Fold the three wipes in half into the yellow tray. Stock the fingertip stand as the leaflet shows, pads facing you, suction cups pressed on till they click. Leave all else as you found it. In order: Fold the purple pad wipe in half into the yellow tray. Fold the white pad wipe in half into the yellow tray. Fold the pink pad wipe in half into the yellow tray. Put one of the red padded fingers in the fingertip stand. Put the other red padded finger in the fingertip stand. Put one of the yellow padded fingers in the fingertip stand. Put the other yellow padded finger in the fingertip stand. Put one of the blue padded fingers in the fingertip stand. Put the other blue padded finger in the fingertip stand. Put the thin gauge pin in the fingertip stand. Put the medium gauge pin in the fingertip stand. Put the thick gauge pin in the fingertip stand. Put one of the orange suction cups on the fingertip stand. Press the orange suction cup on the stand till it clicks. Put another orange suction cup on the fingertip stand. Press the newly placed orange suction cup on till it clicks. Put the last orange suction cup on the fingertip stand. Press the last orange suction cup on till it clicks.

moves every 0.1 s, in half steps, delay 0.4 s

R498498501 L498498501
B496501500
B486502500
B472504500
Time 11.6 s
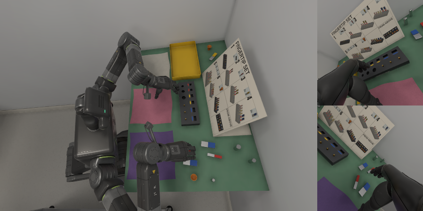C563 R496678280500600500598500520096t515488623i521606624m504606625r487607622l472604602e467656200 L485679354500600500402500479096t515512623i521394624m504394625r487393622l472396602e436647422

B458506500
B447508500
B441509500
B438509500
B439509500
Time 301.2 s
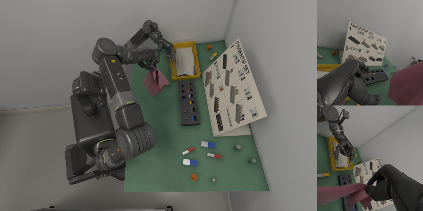C563 R474631360532594491570483569000t515542624i516557625m507545563r490543556l478541551e465614277 L486666402486542410401500515044t515494624i515412626m506457574r490460566l479461560e405693450

R493502481501464502500e526528466 L514494489497510502500
R492504484501464502500 L515496486496510500500
R492502484501464502500 L515494482496510500500
R492504484499464503500 L514494480496512500500
R492504484501464502500 L515494482497512502500
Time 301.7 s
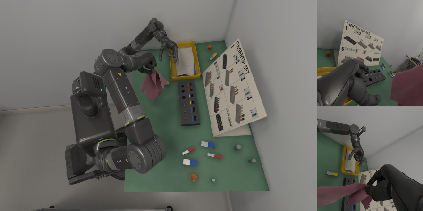C563 R473632356532595500547484587000t515542624i516557625m507545563r490543556l478541551e472620268 L489664401478538410403499524044t515494624i515412626m506457574r490460566l479461560e412692447

R491504485501464502500 L515496482497510502500
R491504485501466502500 L513496483497510502500
R491504485501466502500 L510494482496510500500
R494504485501464502500 L509494480496512500500
R495506487499464503500e518532491 L509496480497510502500
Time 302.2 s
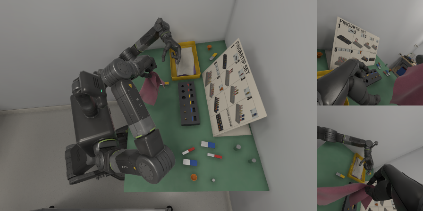C563 R471633353529595510520483597000t515542624i516557625m507545563r490543556l478541551e478628262 L493664398469535411405499533044t515494624i515412626m506457574r490460566l479461560e419690442

R494506490499464503500 L508498481497510502500
R494506490499464503500 L505498481497510502500
R494506490501464502500 L502496480496512500500
R494508490500464500500 L502498480497512502500
R495510491500466500500 L501500478497510502500
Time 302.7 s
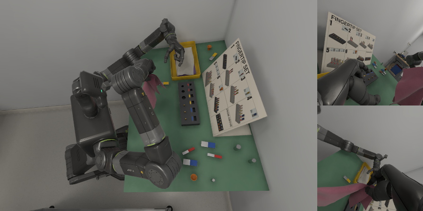C563 R469635351524595518491484598000t515542624i516557625m507545563r490543556l478541551e484636259 L496663394461531413409499541044t515494624i515412626m506457574r490460566l479461560e426689437

R496510493498464501500 L501500478497510502500
R497510495499464503500 L499500479497510502500
R497510495499464503500 L498500480497512502500
R494510494499464503500e512524516 L497500479497512502500
R494510494498464501500 L496500477497512502500
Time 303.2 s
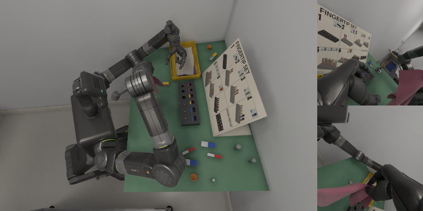C563 R468637349517596524462483591000t515542624i516557625m507545563r490543556l478541551e488644260 L497663389453528416413499549044t515494624i515412626m506457574r490460566l479461560e430688433

R495510496500464500500 L496500477498510501500
R497514495500466500500 L496502477498510501500
R498516497498466501500 L497502476497510502500
R498516497498468501500 L496500477497512502500
R496516498498470501500 L494500478498510501500
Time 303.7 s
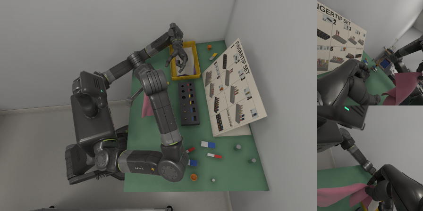C563 R467640348507596527437483576000t515542624i516557625m507545563r490543556l478541551e491650264 L496663385445525420418499557044t515494624i515412626m506457574r490460566l479461560e434688429

R496518498498472501500 L492498479498510501500
R496520498498474501500 L491500477498510501500
R499522498498478501500 L492500479498508501500
R500522500500480500500 L492500479498508501500
R500520500500482500500 L492500484500506500500
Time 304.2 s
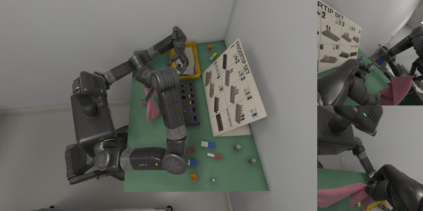C563 R467644347499596528419483556000t515542624i516557625m507545563r490543556l478541551e493655270 L496664380438522425423500564044t515494624i515412626m506457574r490460566l479461560e437688425

R497514499500484500500e502510508 L491500485500506500500
R497512499498488501500 L493500488500504500500e503496498
R497508499499492498500 L494498490498504501500
hold
R497502499500498500500
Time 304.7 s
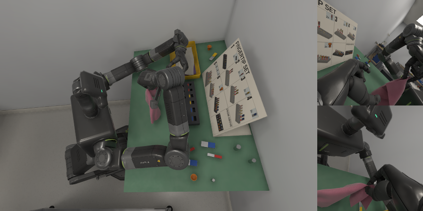C563 R467650347493596527410483540000t515542624i516557625m507545563r490543556l478541551e495661274 L494665375432521429428500569044t515494624i515412626m506457574r490460566l479461560e439689422

hold
hold
hold
L496498498
hold
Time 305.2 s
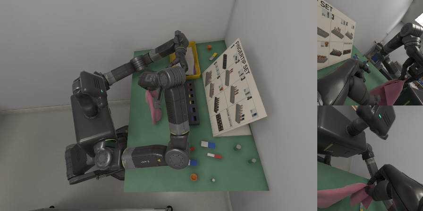C563 R467651347492596526408483536000t515542624i516557625m507545563r490543556l478541551e495661275 L494664374431520431429500570044t515494624i515412626m506457574r490460566l479461560e439689422

hold
hold
hold
hold
R497498502 L497498502
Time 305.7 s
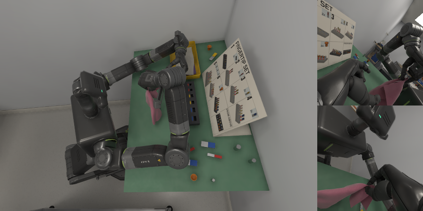C563 R467651347492596526409483536000t515542624i516557625m507545563r490543556l478541551e495662275 L494665374431520430429500570044t515494624i515412626m506457574r490460566l479461560e439689422

hold
hold
hold
hold
hold
